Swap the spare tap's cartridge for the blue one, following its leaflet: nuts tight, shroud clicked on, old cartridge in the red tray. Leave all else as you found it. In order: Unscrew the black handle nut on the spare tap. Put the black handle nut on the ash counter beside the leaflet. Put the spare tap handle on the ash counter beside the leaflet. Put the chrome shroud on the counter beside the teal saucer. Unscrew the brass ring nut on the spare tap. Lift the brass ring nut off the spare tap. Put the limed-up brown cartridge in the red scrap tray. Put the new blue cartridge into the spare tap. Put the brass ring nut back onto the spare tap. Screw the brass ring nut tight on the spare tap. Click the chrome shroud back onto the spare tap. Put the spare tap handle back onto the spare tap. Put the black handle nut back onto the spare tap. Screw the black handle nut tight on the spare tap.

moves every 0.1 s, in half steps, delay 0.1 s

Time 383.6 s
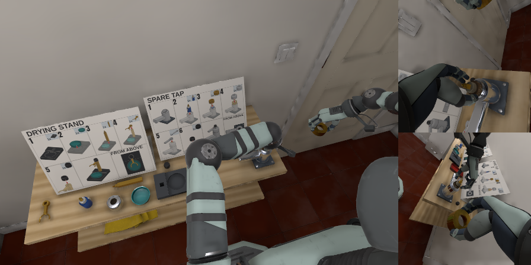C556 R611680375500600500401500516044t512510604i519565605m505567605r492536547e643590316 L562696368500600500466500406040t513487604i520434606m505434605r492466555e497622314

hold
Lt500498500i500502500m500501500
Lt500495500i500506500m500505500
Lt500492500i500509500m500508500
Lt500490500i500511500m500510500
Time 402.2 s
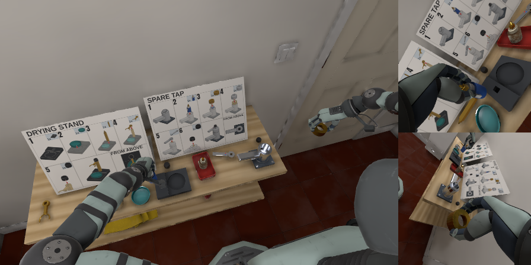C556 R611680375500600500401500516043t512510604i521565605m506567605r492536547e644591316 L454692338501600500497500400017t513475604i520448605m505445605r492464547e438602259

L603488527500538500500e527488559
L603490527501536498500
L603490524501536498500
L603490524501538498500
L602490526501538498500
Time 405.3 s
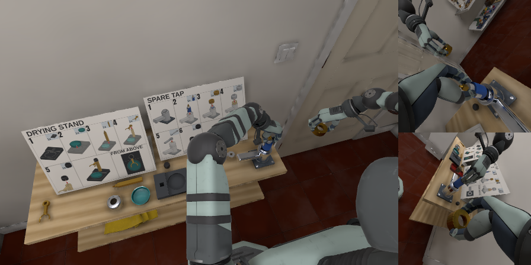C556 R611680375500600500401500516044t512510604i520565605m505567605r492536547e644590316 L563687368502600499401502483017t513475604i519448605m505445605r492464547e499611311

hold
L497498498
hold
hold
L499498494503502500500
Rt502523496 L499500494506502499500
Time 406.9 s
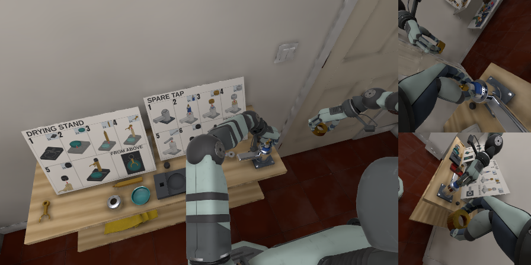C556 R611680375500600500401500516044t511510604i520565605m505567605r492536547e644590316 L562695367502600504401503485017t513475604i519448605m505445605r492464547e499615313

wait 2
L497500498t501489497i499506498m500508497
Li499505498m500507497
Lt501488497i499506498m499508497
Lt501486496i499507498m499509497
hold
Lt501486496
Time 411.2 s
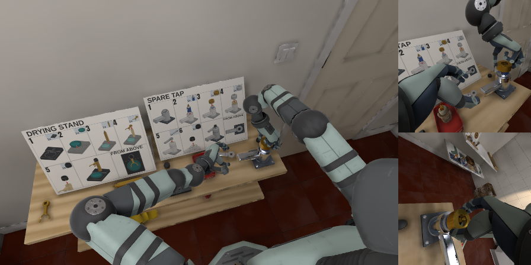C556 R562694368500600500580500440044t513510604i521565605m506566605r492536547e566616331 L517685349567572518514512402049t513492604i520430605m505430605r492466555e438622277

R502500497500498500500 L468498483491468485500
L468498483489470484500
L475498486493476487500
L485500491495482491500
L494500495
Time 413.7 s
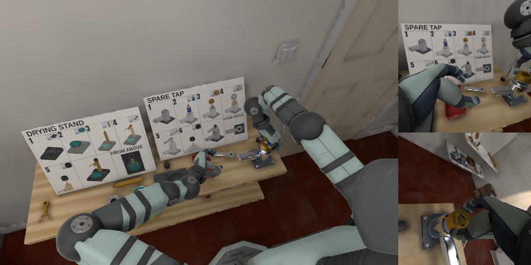C556 R563697368500600500581500441044t513509604i521565605m506566605r492536547e565618331 L510685346570564530539500408049t513492604i520430605m505430605r492466555e435624270

R505512496
R505512496500506500500
R506510499500526500500
R507502498500552500500
R507502498500580503500
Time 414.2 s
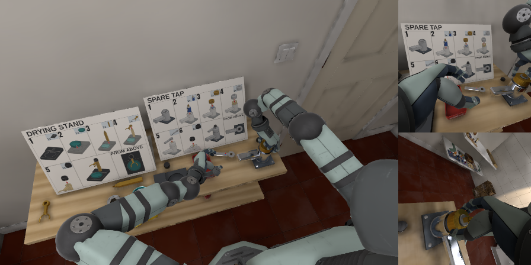C556 R563699368500600500572500430043t512509604i521564605m506566605r492536547e571619335 L509685345570564530539500408049t513492604i520430605m505430605r492466555e435624270

R506504499499598502500
R504502498499606502500
R504502498500606500500
R503502500500604500500
R503502500499606502500t506523496i498491499
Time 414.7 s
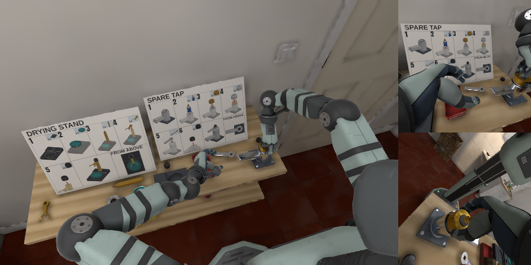C556 R563699367501600500488500401043t510510604i521565605m506567605r492536547e593614341 L510685345570564530539500408049t513492604i520430605m505430605r492466555e435624270

R503500500499606502500
R503500500499608502500
R504500501499608502500e566454483
R504500501499606502500
R504500501499606502500t502521496i498488498m499486496
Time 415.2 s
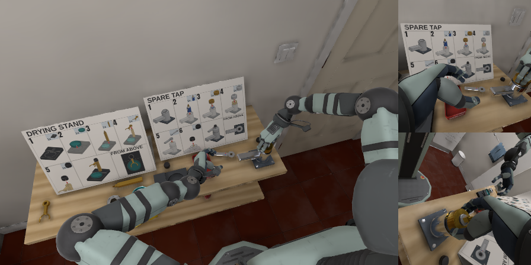C556 R562700367500600500411500455044t514511604i520566605m506567605r492536547e610601337 L510685346570564530539500408049t513492604i520430605m505430605r492466555e435624270

R504500501499606502500
R502500501500606500500
R503500502500604500500
R504500501499606502500
R504500501499602502500t499521496
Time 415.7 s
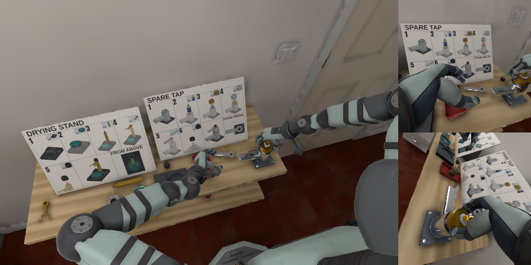C556 R562700367500600499414501550043t515510604i520566605m505567605r492536547e613592331 L510685345570564530539500408049t513492604i520430605m505430605r492466555e435624270

R503500500500598500500e443484491
R504500498500590500500
R504500498499586502500
R506502499499586502500
R506502499500590500500t498522496
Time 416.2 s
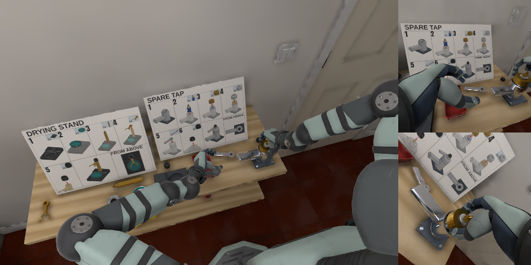C556 R562700368500600499484501599043t514510604i520566605m505567605r492536547e591589328 L510685346570564530539500408049t513492604i520430605m505430605r492466555e435624270

R506502499498596499500
R507502498497602500500e435538502
R508502499497604500500
R510504500498606499500
R510502497500604500500
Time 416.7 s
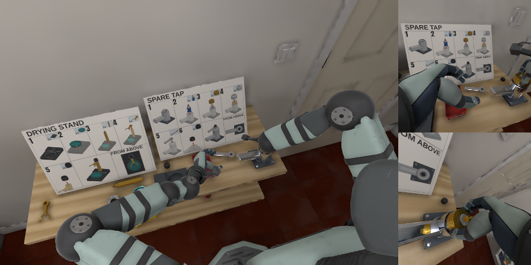C556 R562700368500600500570500571043t513509604i520565605m505566604r492536547e573598327 L510685346570564530539500408049t513492604i520430605m505430605r492466555e435624270

R508502496500598500500i499492499m501489497
R508504496497584500500
R508502496497562500500
R507502498499530502500
L504498498
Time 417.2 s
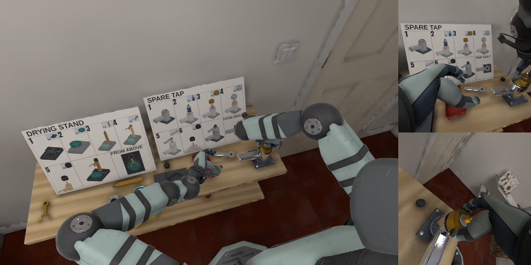C556 R563700368500600500600500504044t512509604i520564605m506565604r492536547e568608330 L510685346570564530539500408049t513492604i520430605m505430605r492466555e435624270

R507502498500500500500
hold
Rt500516498i499495499m500493498
R507502498499496502500t500504500i500499500m500498500
R507502498499484502500t500499500i500501500m500501500
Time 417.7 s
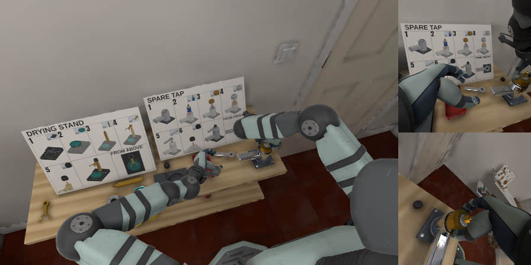C556 R563700368500600501600500502044t512508604i520564605m506565604r492536547e568608330 L510685346570564530539500408049t513492604i520430605m505430605r492466555e435624270

R504502498499462502500
R502500497500438500500t499501500i500501500m500502500
R500496497500414500500t499501500i500502500
R498496496500398500500t499498500i500504500m500504500
R498496496502394501500t500495500i500510500m500507500r500499503
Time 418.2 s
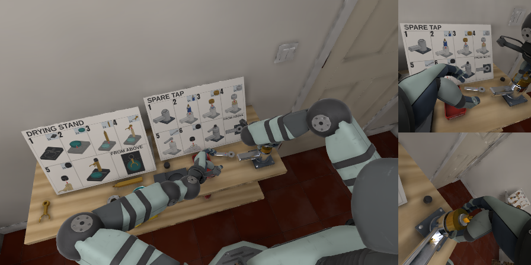C556 R563700368500600499584500554049t512506604i520567605m506567604r492536547e573598327 L510685346570564530539500408049t513492604i520430605m505430605r492466555e435624270

R500496497502392501500t500497500i499510500r500499504
R501498498502394501500t501500500i499506500m499504501r500499504
R501498498502398501500i500501500r500499505
R503498500502406501500i500498500r500499504e579478509
R503498500503412502500e566484503
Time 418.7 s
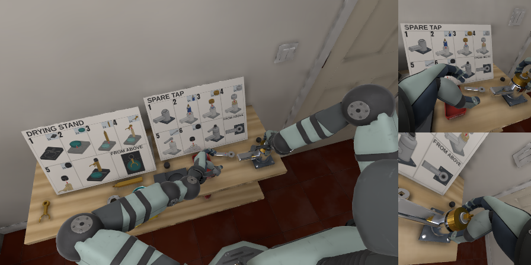C556 R563700367501600499499501600060t513503604i520576605m505574605r492534553e590588327 L510685346570564530539500408049t513492604i520430605m505430605r492466555e435624270

R502496501503416500500r500500502
R502496501503416500500
R503498502502412501500
R505500504500402500500
R503500502501394498500
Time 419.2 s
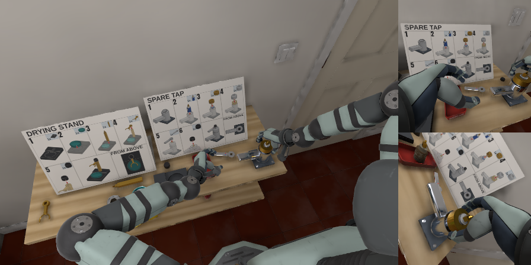C556 R563699367500600500426500567058t513503604i520575605m505574605r492534556e610590330 L510685346570564530539500408049t513492604i520430605m505430605r492466555e435624270

R503500500503392500500
R503500500500392500500
R503500500501394498500
R503500500501394498500t500502500i500499500
R502500497501394498500t500508500i500496500m500497499r500500499
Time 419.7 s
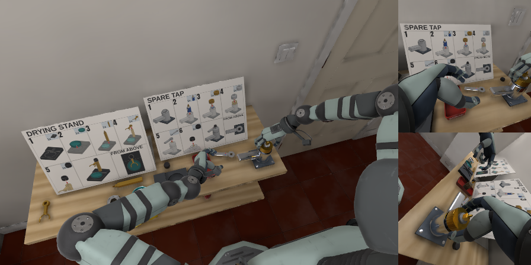C556 R563699368500600500404500471058t513504604i520575605m505574605r492534556e607601337 L510685346570564530539500408049t513492604i520430605m505430605r492466555e435624270

R502500497501394498500t500502500i500498500m500498500r499500500
R502500497501394498500r499500500
R502500497501394498500t500502500i500499500r500500501
R502500497501392498500t500505500r501500500
R502500497500398497500
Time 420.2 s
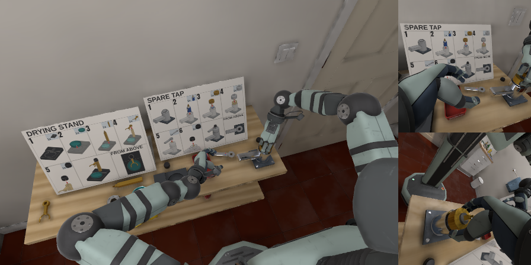C556 R563699368499600501475501403052t513508604i520572605m505573605r491534556e592615341 L510685346570564530539500408049t513492604i520430605m505430605r492466555e435624270

R502500497500416497500t500505500
R504500495501438498500t500504500
R502498494500466500500t500506499i500496500m500497499
R501498496500494500500t500514498i500492500m500493499r500500498
R501500496500530500500t500522496i499489499m500489498
